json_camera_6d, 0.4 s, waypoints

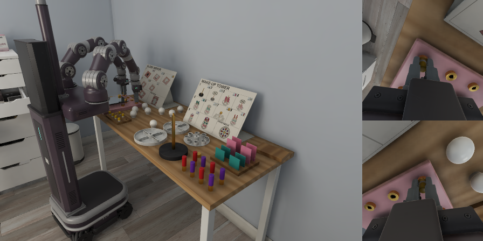R -337 -154 1733, -1 92 40, 31 39 -87, 14. L -478 -230 1907, 0 92 40, 83 22 -51, 14. Base. Camera 600, 1 -92 -40
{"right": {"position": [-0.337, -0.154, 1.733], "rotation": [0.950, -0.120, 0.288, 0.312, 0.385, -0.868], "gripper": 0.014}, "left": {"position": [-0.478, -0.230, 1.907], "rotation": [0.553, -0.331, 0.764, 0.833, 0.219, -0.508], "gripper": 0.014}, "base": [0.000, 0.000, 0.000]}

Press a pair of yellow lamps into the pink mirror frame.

{"right": {"position": [-0.338, -0.152, 1.734], "rotation": [0.950, -0.110, 0.292, 0.312, 0.374, -0.873], "gripper": 0.036}, "left": {"position": [-0.478, -0.229, 1.910], "rotation": [0.553, -0.323, 0.769, 0.833, 0.218, -0.508], "gripper": 0.036}, "base": [0.000, 0.000, 0.001]}
